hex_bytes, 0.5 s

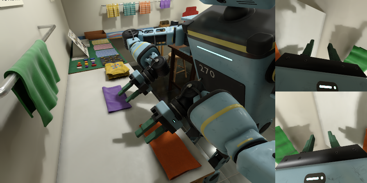R -79 377 517, -80 54 -27, 51 84 18, 45. L 1 378 296, -79 54 -28, -51 -84 -19, 47. Base. Camera 1349, -3 56 83, 100 5 0

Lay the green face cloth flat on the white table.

88E61B92BC1380280A99274F9F09223F08027FF93A800800800
